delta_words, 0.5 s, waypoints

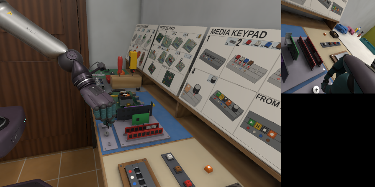R -94 311 477, 13 99 -2, 81 -12 -57, 1, tips 15 35 124, 16 57 125, 7 45 63, -10 43 56, -22 42 51. Base. Camera 372, 2 38 92, 100 -6 0

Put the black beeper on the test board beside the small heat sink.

R left 57 up 19 away 192 tipaway 6 ccw 1 tipright 6 close 1t501514495i502488495m500500500r500500500l500500500 B500500500
